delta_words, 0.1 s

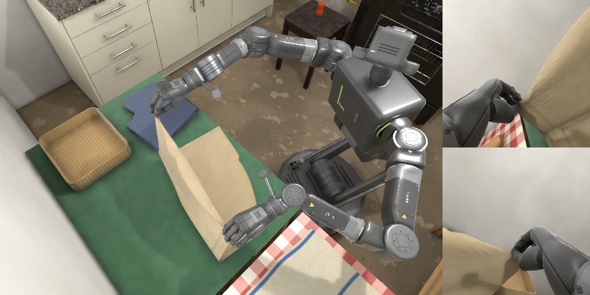R -205 780 623, -51 81 -29, -71 -58 -40, 0, tips 13 52 119, 19 57 125, 3 57 126, -12 52 122, -28 54 109. L 24 909 263, -51 81 -29, 70 59 40, 0, tips 16 -50 121, 25 -58 126, 4 -57 125, -12 -51 122, -27 -53 109. Base. Camera 1871, 0 85 53, 100 0 0

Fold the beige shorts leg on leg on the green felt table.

R left 1 up 1 near 1 tipaway 0t506521488i500483493m501489495r500500500l500500500 L up 1 tipaway 0t504477487i495521491m500509495r500500500l500500500 B500500500
